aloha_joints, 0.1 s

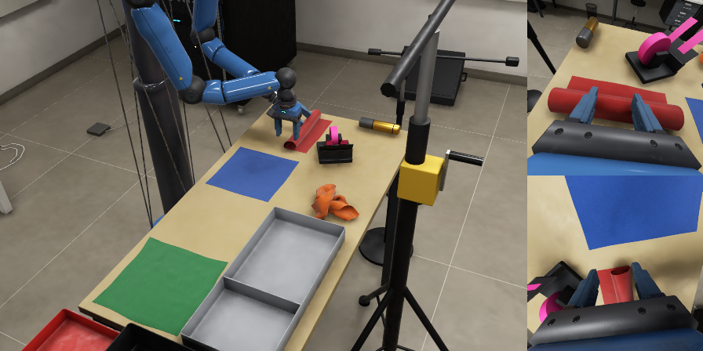R joints -32 12 87 0 -99 -58, 445 9 90, 0 0 -100, -100 0 0, 60. L joints -13 -26 99 -33 -20 -141, 433 178 58, 84 0 -54, 0 -100 0, 60. Torso joints 845. Base. Camera 1190 -1476 1165, -40 69 -60, 89 46 -6
[-0.222, -0.448, 1.725, -0.582, -0.344, -2.468, 0.64, -0.550, 0.204, 1.520, 0.004, -1.724, -1.019, 0.64, 0.845, 0.000, 0.000, 0.000]

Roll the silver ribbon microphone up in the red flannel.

[-0.221, -0.440, 1.705, -0.635, -0.319, -2.416, 0.63, -0.550, 0.204, 1.519, 0.004, -1.724, -1.019, 0.64, 0.845, 0.000, 0.000, 0.000]
